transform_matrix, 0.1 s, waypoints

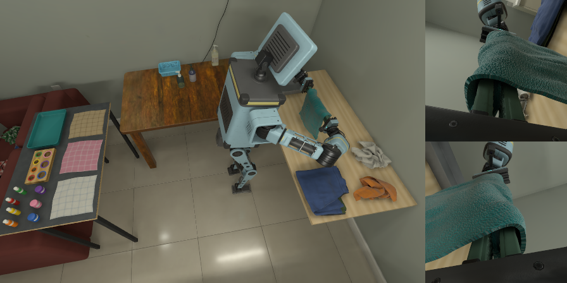R 489 -72 1053, 0 100 3, 7 -3 100, 9. L 486 113 1049, 1 -100 3, -8 -3 -100, 8. Base. Camera -337 -923 2207, 5 55 -83, 99 -15 -4
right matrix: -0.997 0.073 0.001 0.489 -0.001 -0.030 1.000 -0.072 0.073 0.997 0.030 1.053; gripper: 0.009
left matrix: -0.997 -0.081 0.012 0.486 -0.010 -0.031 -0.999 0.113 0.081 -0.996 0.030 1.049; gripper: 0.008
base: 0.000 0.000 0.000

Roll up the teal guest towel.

right matrix: -0.998 0.066 -0.004 0.488 -0.006 -0.032 0.999 -0.073 0.066 0.997 0.032 1.053; gripper: 0.005
left matrix: -0.997 -0.074 0.008 0.486 -0.006 -0.026 -1.000 0.113 0.074 -0.997 0.025 1.049; gripper: 0.007
